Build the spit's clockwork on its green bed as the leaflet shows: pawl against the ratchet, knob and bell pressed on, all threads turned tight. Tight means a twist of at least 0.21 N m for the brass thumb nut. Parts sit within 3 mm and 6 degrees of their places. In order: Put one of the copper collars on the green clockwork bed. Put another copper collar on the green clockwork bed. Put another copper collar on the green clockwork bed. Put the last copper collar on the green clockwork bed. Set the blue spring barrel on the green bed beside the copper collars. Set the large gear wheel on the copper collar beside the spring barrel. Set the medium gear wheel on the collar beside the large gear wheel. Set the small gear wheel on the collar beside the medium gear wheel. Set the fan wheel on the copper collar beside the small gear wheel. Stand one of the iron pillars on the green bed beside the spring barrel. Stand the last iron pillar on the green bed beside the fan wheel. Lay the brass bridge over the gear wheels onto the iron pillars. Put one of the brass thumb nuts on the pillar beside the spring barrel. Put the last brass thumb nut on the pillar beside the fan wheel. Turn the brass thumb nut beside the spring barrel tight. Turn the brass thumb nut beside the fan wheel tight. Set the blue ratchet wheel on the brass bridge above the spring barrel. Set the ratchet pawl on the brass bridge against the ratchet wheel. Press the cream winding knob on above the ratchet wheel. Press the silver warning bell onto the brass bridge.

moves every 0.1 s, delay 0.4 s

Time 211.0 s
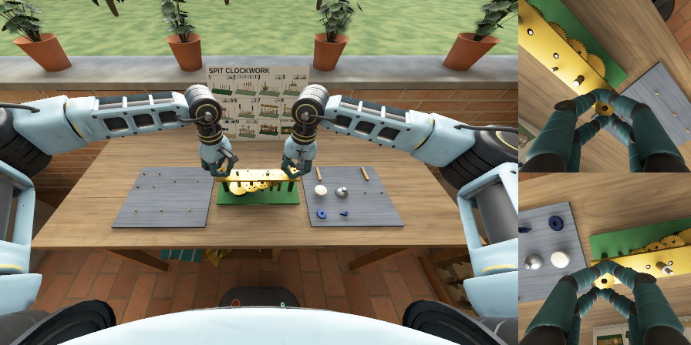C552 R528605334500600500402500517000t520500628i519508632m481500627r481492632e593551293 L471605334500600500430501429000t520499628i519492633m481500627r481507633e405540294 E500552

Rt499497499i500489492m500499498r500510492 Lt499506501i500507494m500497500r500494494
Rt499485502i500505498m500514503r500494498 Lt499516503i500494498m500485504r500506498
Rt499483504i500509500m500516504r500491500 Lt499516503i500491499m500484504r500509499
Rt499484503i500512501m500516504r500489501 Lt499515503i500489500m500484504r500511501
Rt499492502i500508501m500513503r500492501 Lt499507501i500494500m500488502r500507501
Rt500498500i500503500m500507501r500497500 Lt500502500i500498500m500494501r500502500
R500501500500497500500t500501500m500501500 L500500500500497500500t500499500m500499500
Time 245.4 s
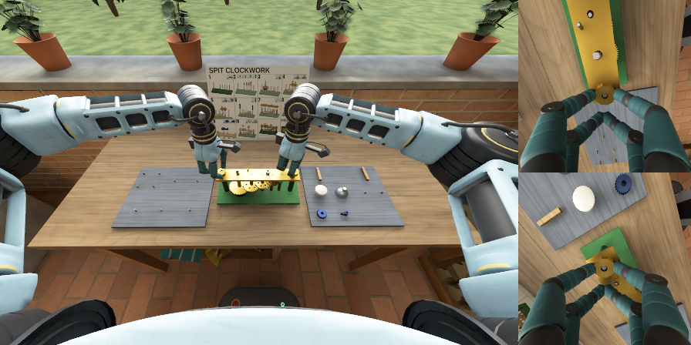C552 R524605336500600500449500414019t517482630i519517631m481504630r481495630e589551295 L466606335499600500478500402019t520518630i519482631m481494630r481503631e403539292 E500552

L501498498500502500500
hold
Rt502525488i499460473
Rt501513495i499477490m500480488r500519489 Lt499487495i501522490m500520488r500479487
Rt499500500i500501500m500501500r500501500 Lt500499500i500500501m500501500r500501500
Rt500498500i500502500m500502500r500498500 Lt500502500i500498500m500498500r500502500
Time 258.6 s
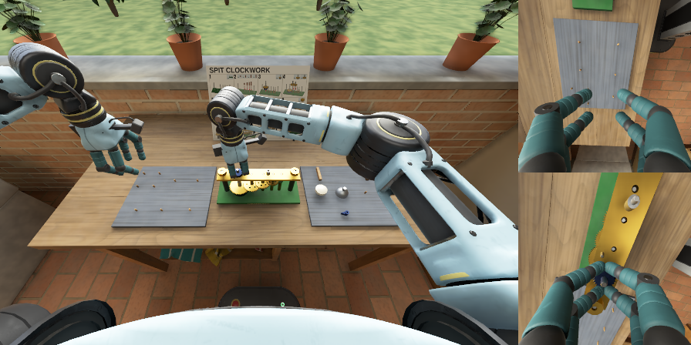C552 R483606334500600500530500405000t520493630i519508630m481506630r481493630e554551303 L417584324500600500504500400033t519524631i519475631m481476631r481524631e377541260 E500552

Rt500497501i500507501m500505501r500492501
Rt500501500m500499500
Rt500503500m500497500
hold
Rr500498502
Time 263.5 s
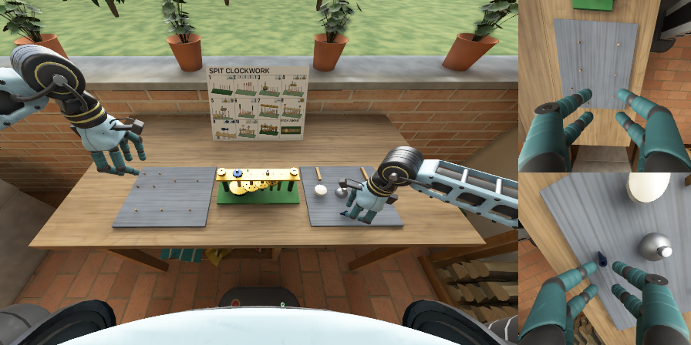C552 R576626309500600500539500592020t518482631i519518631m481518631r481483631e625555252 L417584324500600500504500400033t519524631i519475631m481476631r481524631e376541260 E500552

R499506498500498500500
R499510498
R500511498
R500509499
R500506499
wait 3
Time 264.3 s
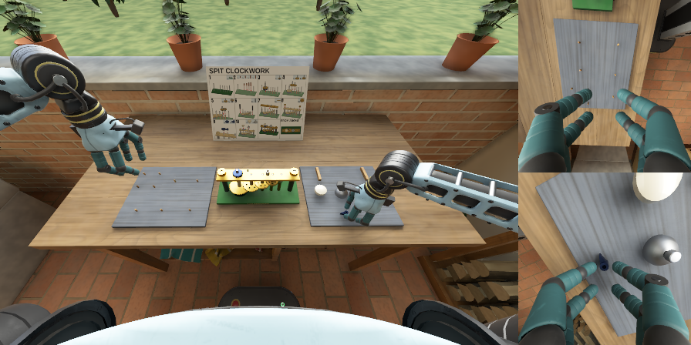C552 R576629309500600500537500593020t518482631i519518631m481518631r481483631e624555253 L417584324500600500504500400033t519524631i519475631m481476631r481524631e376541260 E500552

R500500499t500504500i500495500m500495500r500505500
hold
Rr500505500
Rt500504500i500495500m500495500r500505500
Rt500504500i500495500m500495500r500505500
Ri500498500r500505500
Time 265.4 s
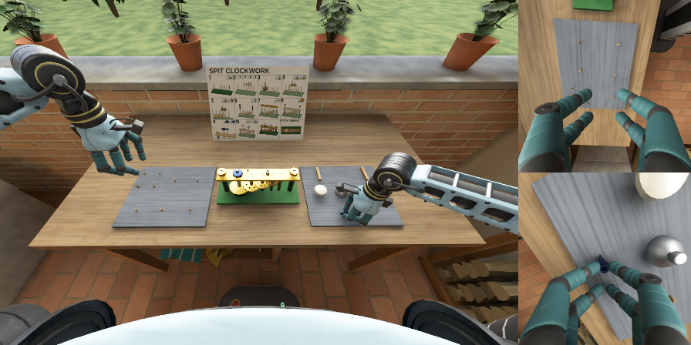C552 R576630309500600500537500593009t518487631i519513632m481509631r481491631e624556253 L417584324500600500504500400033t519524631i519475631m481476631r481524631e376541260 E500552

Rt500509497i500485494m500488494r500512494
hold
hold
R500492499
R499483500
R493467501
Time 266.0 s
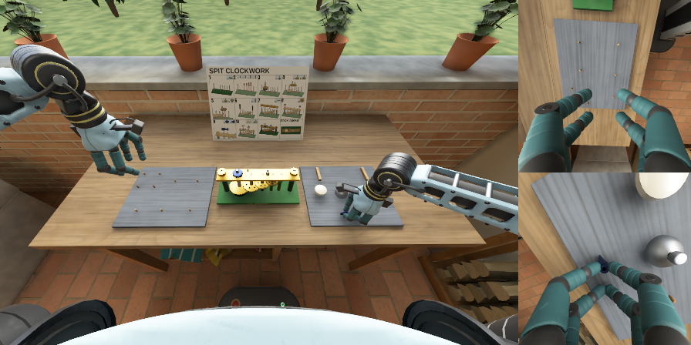C552 R576630309500600500537500593007t518488631i519511631m481506630r481495630e624556253 L417584324500600500504500400033t519524631i519475631m481476631r481524631e376541260 E500552

R486454504500499500500
R474446508500498500500
R463445512500497500500e488490535
R452450515500497500500
R445457517500496499500
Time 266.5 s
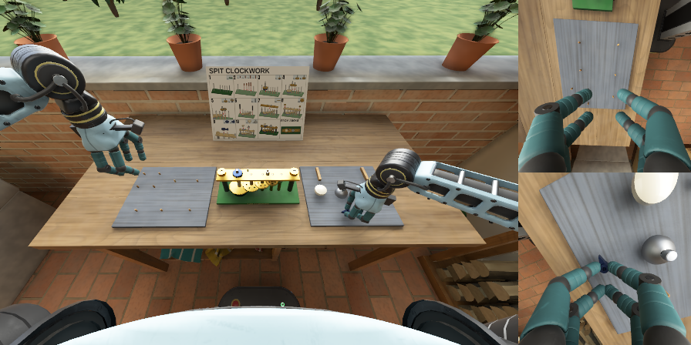C552 R575626309500600500537500593007t518488631i519511631m481506630r481495630e624555252 L417584324500600500504500400033t519524631i519475631m481476631r481524631e376541260 E500552

R439468519500496500500
R436478520500495500500
R433486521500495500500
R432490521500495500500e447494552
R431492521500496501500e443493547
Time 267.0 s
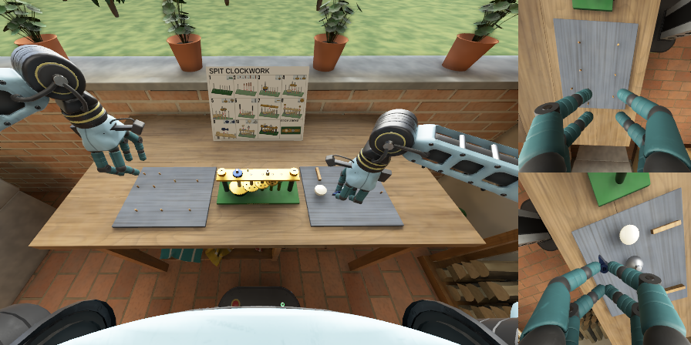C552 R560605314500600501534499594007t518488631i519511631m481506630r481495630e619552266 L417584324500600500504500400033t519524631i519475631m481476631r481524631e376541260 E500552

R432492521501496501500
R432492521501495501500
R433492521501495501500
R434493521501495501500
R438495520501496501500
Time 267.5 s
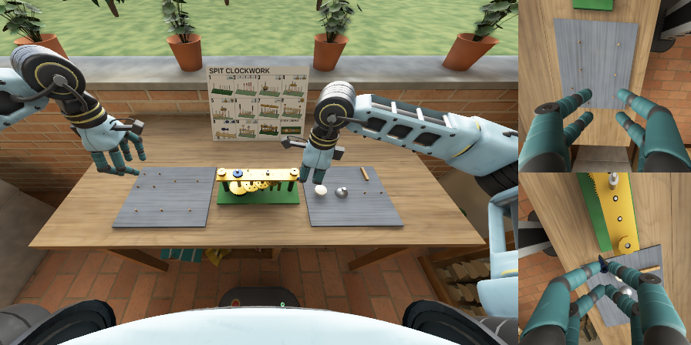C552 R533598324501600499527501596007t518488631i519511631m481506630r481495630e600549289 L417584324500600500504500400033t519524631i519475631m481476631r481524631e377541260 E500552

R449501516502496501500
R463508511
R480513506
R492514503
R499511501
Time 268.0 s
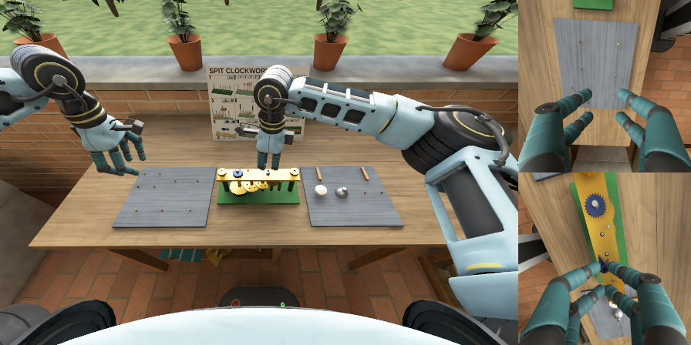C552 R505595333501600498521501598007t518488631i519511631m481506630r481495630e574547301 L417584324500600500504500400033t519524631i519475631m481476631r481524631e377541260 E500552

R501507500
hold
R501501499
hold
hold
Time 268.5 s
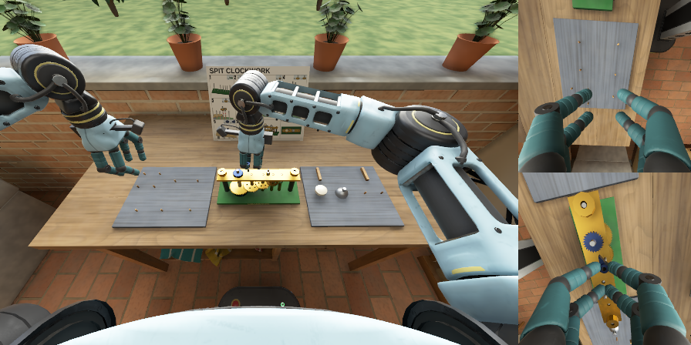C552 R496600336500600500519500598007t518488631i519511631m481506630r481495630e565549303 L417584324500600500504500400033t519524631i519475631m481476631r481524631e377541260 E500552

hold
hold
R502499499
hold
hold
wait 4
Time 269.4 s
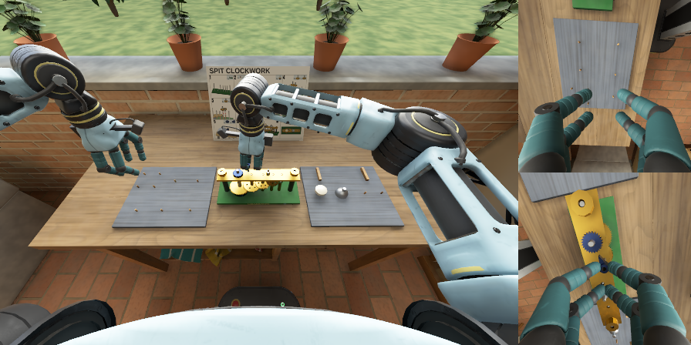C552 R496601336500600500519500598007t518488631i519511631m481506630r481495630e565549303 L417584324500600500504500400033t519524631i519475631m481476631r481524631e377541260 E500552

R501501499
R500502499500501500500
R500505499
R500508499
R501510499500501500500
R501510499
R501507499
R501504499
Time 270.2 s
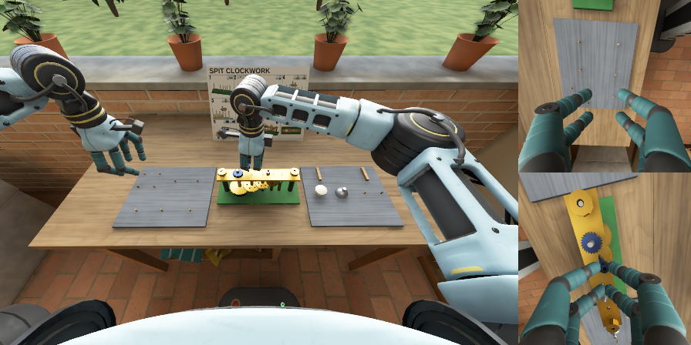C552 R496602337500600500520500598007t518488631i519511631m481506630r481495630e565549303 L417584324500600500504500400033t519524631i519475631m481476631r481524631e377541260 E500552

Rt500509496i500488495
hold
hold
R502501499
R502502498
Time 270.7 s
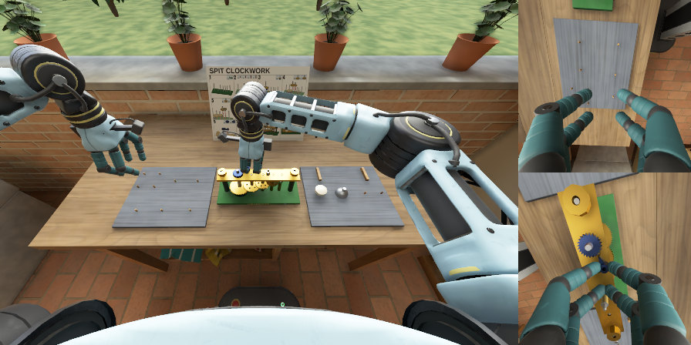C552 R496605337500600500520500598007t518488631i519511631m481506630r481495630e565551303 L417584324500600500504500400033t519524631i519475631m481476631r481524631e377541260 E500552

R501503498
R501503499
R501503499
Rt500506498i500490496m500492496r500508496
Rt500502499i500497499m500497499r500503499
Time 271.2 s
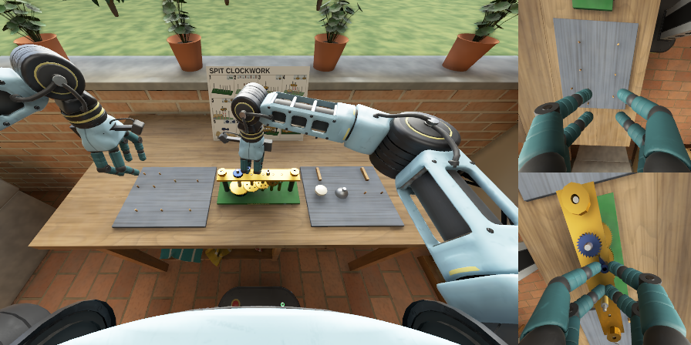C552 R496606336500600500520500598007t518489630i519512631m481506630r481495630e565551303 L417584324500600500504500400033t519524631i519475631m481476631r481524631e377541260 E500552

Rt500499500i500501500m500501500r500499500
Rt500497500i500503500m500503500r500497500
Rt500495500i500505500m500505500r500495500
Rt500493500i500506499m500509500r500490500
Rt500492501i500504500
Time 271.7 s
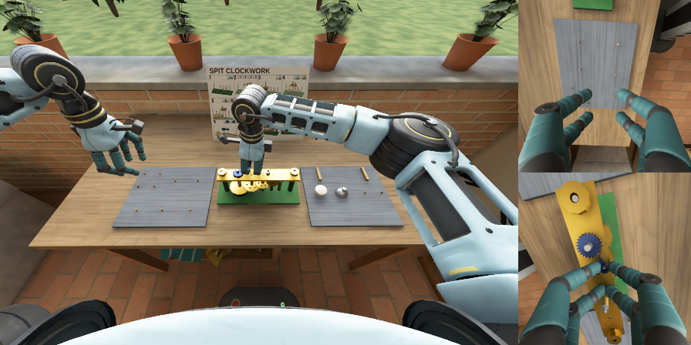C552 R496606337500600500520500598008t518488631i519512631m481507630r481494630e565552303 L417584324500600500504500400033t519524631i519475631m481476631r481524631e377541260 E500552

Rt500493501m500506501r500492501
hold
Rm500502500
Rt500501500
Rt500503499i500494498m500496498r500504498
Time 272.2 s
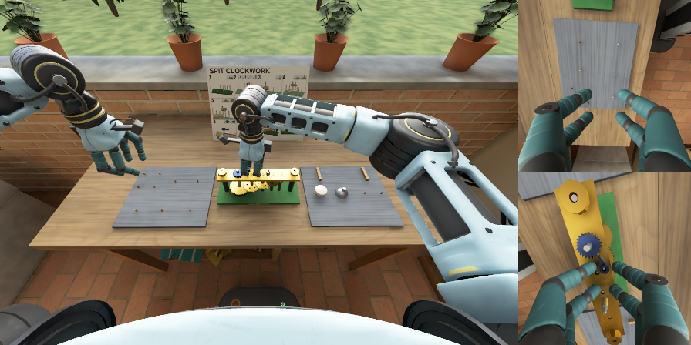C552 R496607337500600500520500598021t518481631i519518631m481515630r481485631e565552303 L417584324500600500504500400033t519524631i519475631m481476631r481524631e377541260 E500552

Rt500507498i500489496m500491497r500509497
Rt500508497i500486495m500487496r500513495
Rt500507498i500490496
Rt500498502i500507502m500508502r500492502
R504493498500501500500t500486503i500520503m500520504r500480504
R511481497500503500500t500484502i500522502m500519503
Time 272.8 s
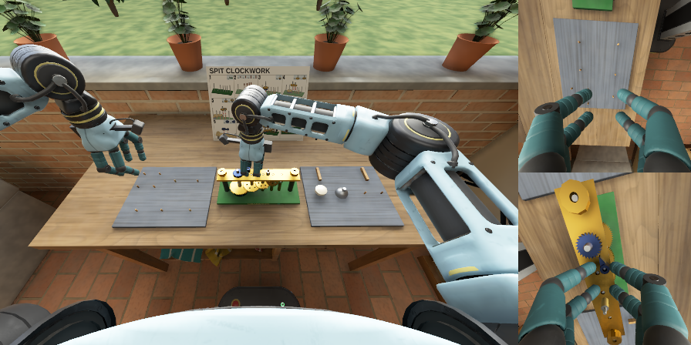C552 R496607336500600500520500598014t518483630i519512629m481512629r481488629e565552303 L417584324500600500504500400033t519524631i519475631m481476631r481524631e377541260 E500552

R524471497500506500500t500490501i500514501
R539465496500511500500t500498500i500503500
R552468494500514500500
R562474493500517500500
R567484492499519500500
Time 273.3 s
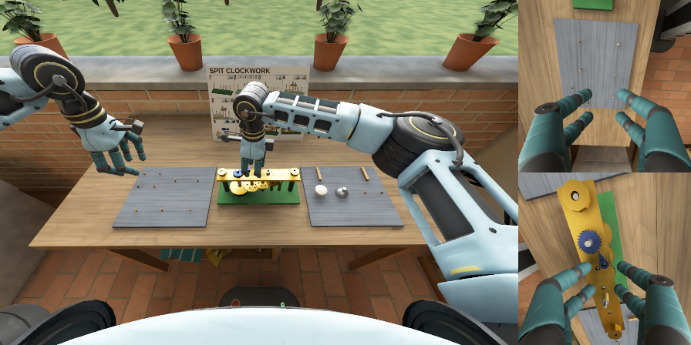C552 R498603336500600500522500598039t518472631i519528631m481523631r481477631e566551303 L417584324500600500504500400033t519524631i519475631m481476631r481524631e377541260 E500552

R569492492499520500500i500499500
R568505492499519500500
R565519493499518499500
R562533493499517499500
R558542493499517499500
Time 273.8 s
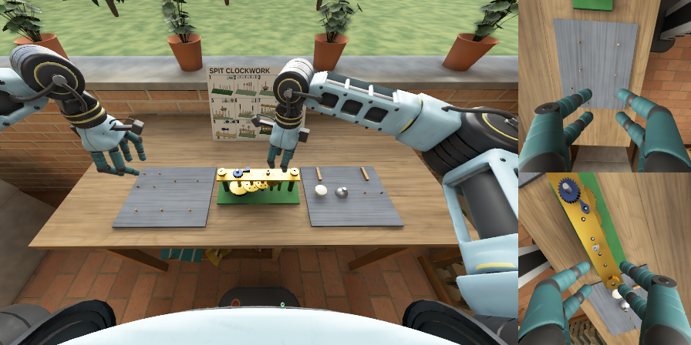C552 R517593334499600501540499592039t518473631i519528631m481527631r481473631e584546298 L417584324500600500504500400033t519524631i519475631m481476631r481524631e377541260 E500552

R551547493499515499500
R542548494500512499500e524512476
R530545496500508500500e515512483
R517539497e507511491
R507528498500502500500
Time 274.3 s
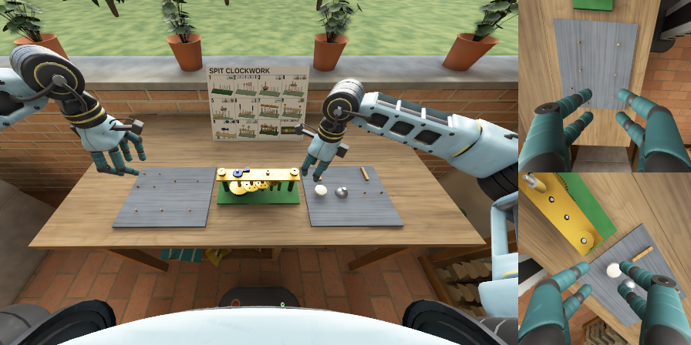C552 R545603331500600500564500577039t518473631i519527631m481527631r481473631e604551286 L417584324500600500504500400033t519524631i519475631m481476631r481524631e377541260 E500552

R503518498
R501509499
hold
R500501499
hold
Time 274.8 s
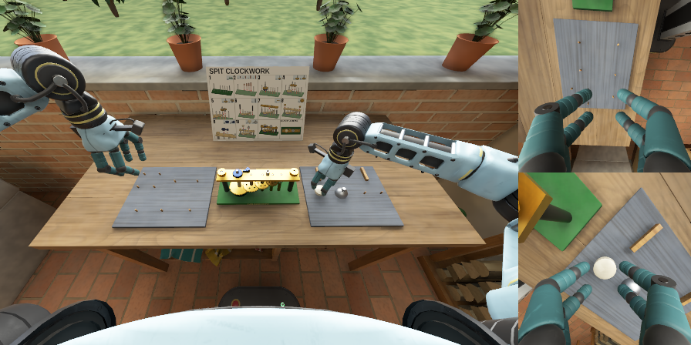C552 R554619330500600500571501571039t518473631i519527631m481527631r481473631e611556279 L417584324500600500504500400033t519524631i519475631m481476631r481524631e376542260 E500552

hold
hold
hold
hold
R499499499
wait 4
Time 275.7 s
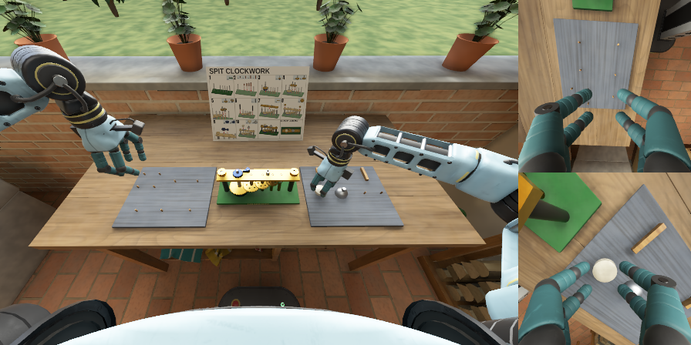C552 R554622330500600500571500571039t518473631i519527631m481527631r481473631e611557279 L417585324500600500504500400033t519524631i519475631m481476631r481524631e377542260 E500552

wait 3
R501505500
R501510500
R501514500
R501515499
R501513499
R501509499
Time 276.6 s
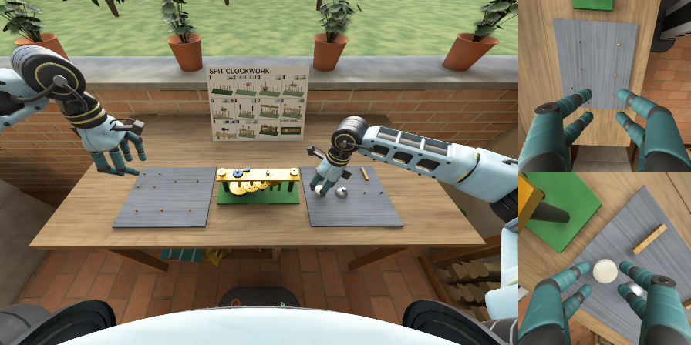C552 R554622330500600500571500571039t518473631i519527631m481527631r481473631e610557279 L417585324500600500504500400033t519524631i519475631m481476631r481524631e377541260 E500552

hold
hold
hold
Rt500506500i500494500m500495500r500505500
hold
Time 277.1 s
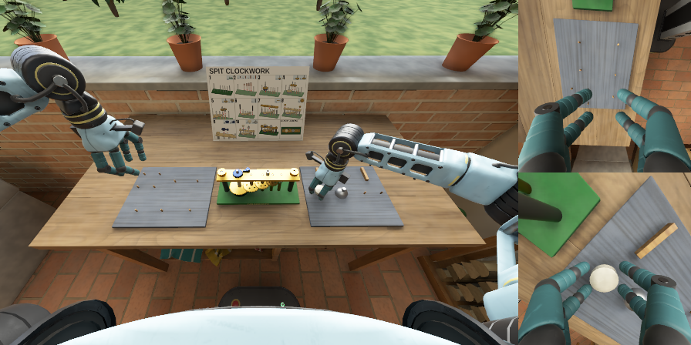C552 R554628330500600500571500570039t518473631i519527631m481527631r481473631e610559279 L417585324500600500504500400033t519524631i519475631m481476631r481524631e377542260 E500552

Rt500506500i500494500m500495500r500505500
Rt500506500i500494500m500495500r500505500
Rt500506500i500494500m500495500r500505500
Rt500506500i500494500m500495500r500505500
Rt500500499i500499500m500501500r500503500
Rt500507497i500490496m500491497r500509497
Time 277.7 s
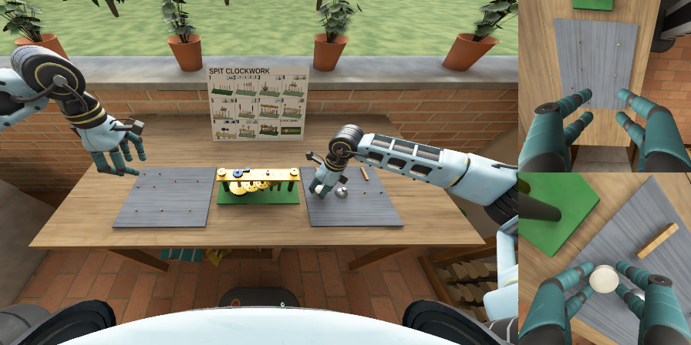C552 R554628330500600500571500570028t518478631i519522631m481523631r481478631e610559279 L417585324500600500504500400033t519524631i519475631m481476631r481524631e377542260 E500552

Rt500513495i500481492m500482493r500518493
Rt500515494i500478490m500478491r500521491
Rt500511496i500483493m500483493r500516493
hold
hold
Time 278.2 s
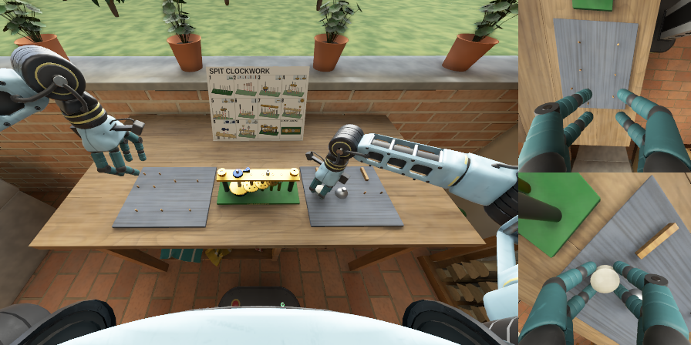C552 R554628330500600500571500571021t518482631i519519632m481520631r481481631e610559279 L417585324500600500504500400033t519524631i519475631m481476631r481524631e377542260 E500552

R500493499m500484494
R499485499
R496470499
R491457500
R481447500
R471444500t499511496i500481492m500481492r500518493
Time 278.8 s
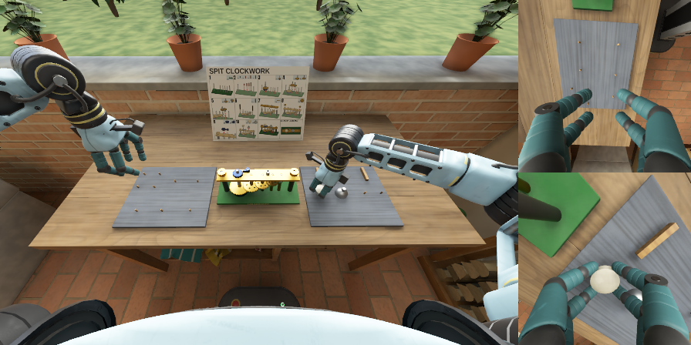C552 R554627330500600500571500571017t519484630i519517631m481518630r481483631e610559279 L417585324500600500504500400033t519524631i519475631m481476631r481524631e377542260 E500552

R461445501t499513495i500479491m500479491r500520491
R456448501t499514494i500476489m500477490r500522490e470479527 Le500500500
R451451501
R447456501t499512496i500480492m500480492r500519492
R442464501t499509497i500484494m500484494r500515494
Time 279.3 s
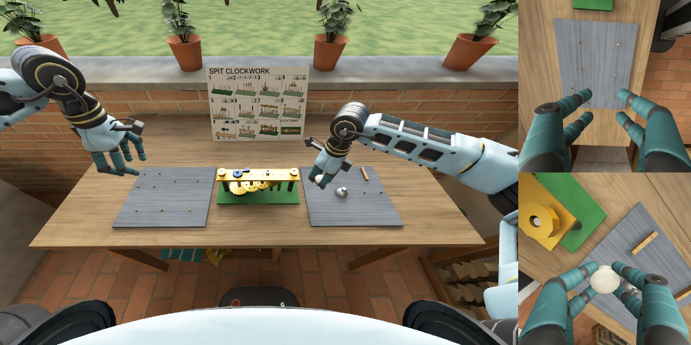C552 R550613331500600500571500571017t519484630i519517631m481518630r481483630e608554282 L417584324500600500504500400033t519524631i519475631m481476631r481524631e376541260 E500552

R438474501t499510496i500483493m500483493r500517493
R436482501
R434486501t500512496i500480492m500480492r500519492
R434489501t500514495i500478490m500478490r500521491
R434491501t499514494i501477489m500477489r501522490
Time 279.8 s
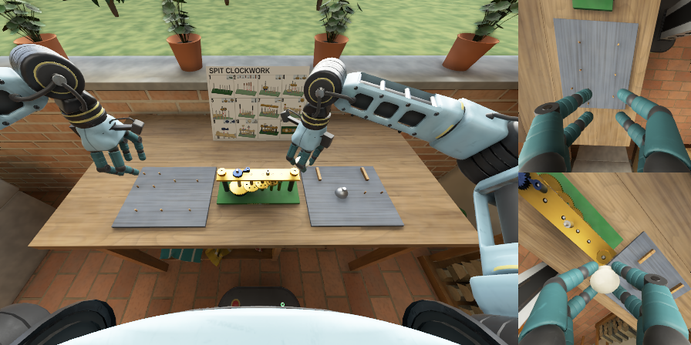C552 R529591332500600500571500570016t519484630i519517631m481518630r481483630e594546293 L417584324500600500504500400033t519524631i519475631m481476631r481524631e377541260 E500552

R437493501
R442497501
R455509501
R470520501
R485527500
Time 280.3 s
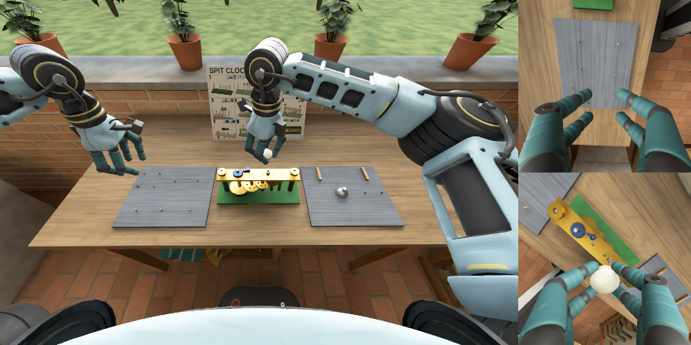C552 R501585333501600499571500570016t519484630i519517631m481517630r481483630e570542302 L417584324500600500504500400033t519524631i519475631m481476631r481524631e377541260 E500552

R494527500
R500521500
R501513499
R501506499501500500500t499512496i501481492m501481492r501519492
Rt499509497i501484494m501484494r501516494
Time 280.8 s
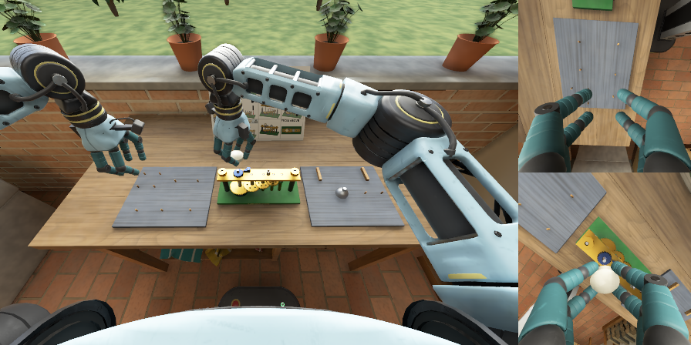C552 R484589334500600499571500571016t519484630i519516631m481517630r481483630e553543302 L417584324500600500504500400033t519524631i519475631m481476631r481524631e377541260 E500552

Ri501484494m501484494r501516494
Ri501484494m501484494r501516494
Ri501484494m501484494r501516494
hold
hold
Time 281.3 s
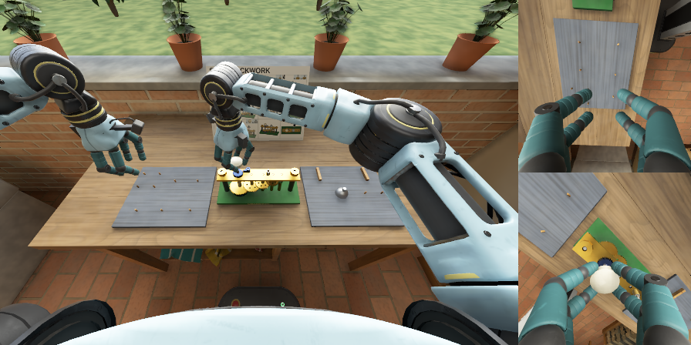C552 R483595334500600500571500570016t519484630i519517631m481518630r481483630e553545303 L417584324500600500504500400033t519524631i519475631m481476631r481524631e377541260 E500552

hold
R502499499
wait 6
R501500498i501484494m501484494r501516494
R502501498i501484494m501484494r501516494
R502503499i501484494m501484494r501516494
R501506499i501484493m501483493r501516493
R501508499i501484493m501483493r501516493
R501509499i501484493m501483493r501516493
R501508499i501484494m501483494r501516494
R501506499i501484494m501483493r501516494
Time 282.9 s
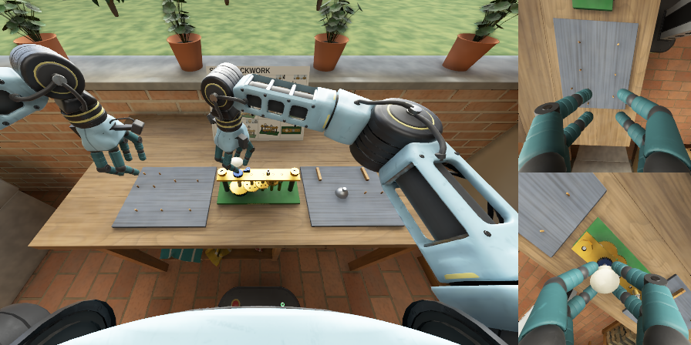C552 R483595334500600500571500571017t519484630i519517631m481518630r481483631e553546303 L417584324500600500504500400033t519524631i519475631m481476631r481524631e377541260 E500552

Ri501484494m501483493r501516494
R501502498i501484493m501483493r501516493
Ri501484493m501483493r501516493
Ri501484493m501483493r501516493
Ri501484494m501483493r501516494
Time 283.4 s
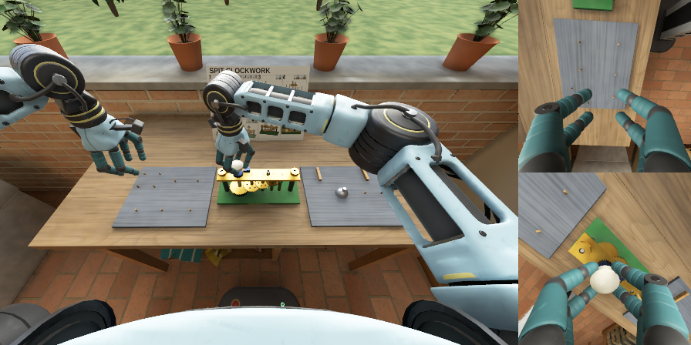C552 R483599334500600500571500571016t519484630i519517631m481518630r481483631e553547303 L417584324500600500504500400033t519524631i519475631m481476631r481524631e377541260 E500552

Ri501484494m501483493r501516494
Ri501484494m501483493r501516494
Ri501484494m501483493r501516494
Ri501484493m501483493r501516493
R501500499i501484493m501483493r501516493
R501501499t499509497i502484493m501483493r501516493
R501502499i502484494m502483493r502516494
R501502499i502484494m502483493r502516494
R501502499i502484494m502483493r502516494
R501503499i502484494m502483493r502516494
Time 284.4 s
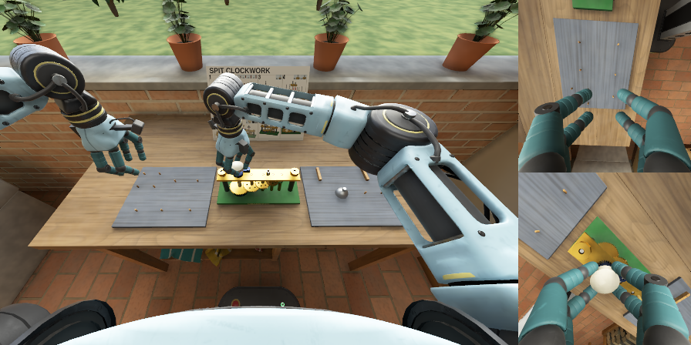C552 R483600334500600500571500571016t519484630i519517631m481518630r481483630e553548303 L417584324500600500504500400033t519524631i519475631m481476631r481524631e377541260 E500552

R501505499i502484494m502483493r502516494
R501508499t499510497i502483493m502482493r502517493
R501511499t499512496i502481492m502480492r502520492
R501512499t499513495i502478490m502478490r502522490
R501513499t500515493i500477489r500522490
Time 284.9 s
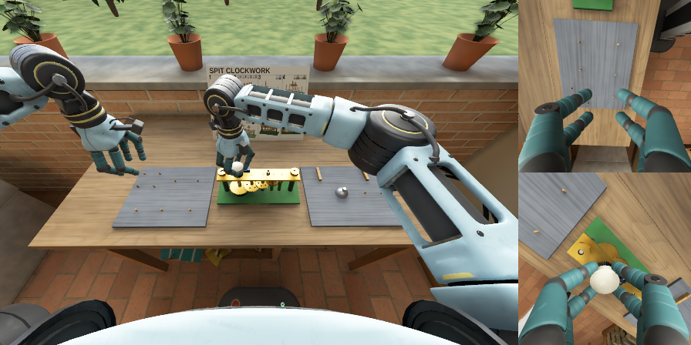C552 R483600334500600500571500571017t519484631i519517631m481518630r481483630e553548303 L417584324500600500504500400033t519524631i519475631m481476631r481524631e377541260 E500552

hold
R501512499t500514494
hold
hold
R501508499
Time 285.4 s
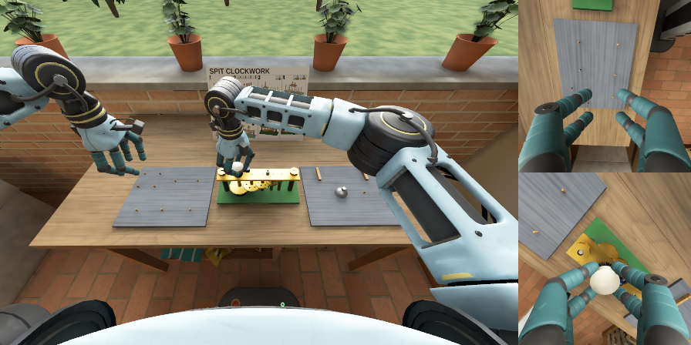C552 R483601335500600501571500570015t519485630i519516630m481517630r481484630e553549304 L417584324500600500504500400033t519524631i519475631m481476631r481524631e377541261 E500552

R501504499
R501500499
R501497499
R501495499
hold
R501495498
hold
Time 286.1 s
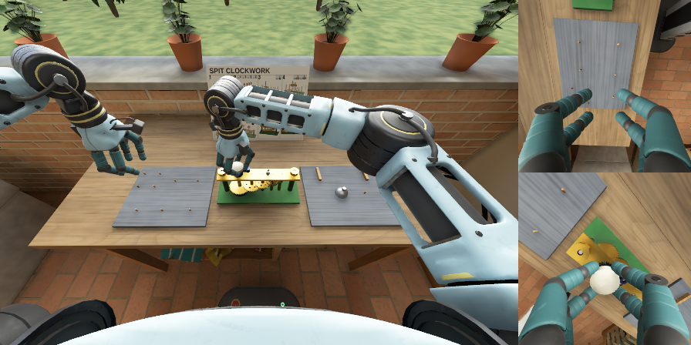C552 R483601335500600500571500571015t520485630i519516630m481517629r481483630e553548303 L417584324500600500504500400033t519524631i519475631m481476631r481524631e377541260 E500552

hold
R501498498
R501499498t499511496i500483493m500483494r500517493
Rt500504499i500494498m500494498r500506498
R501499499t500499500i500501500m500501500r500499500
Rt500497500i500503500m500503500r500497500
Rt500495500i500504500m500505500r500495500
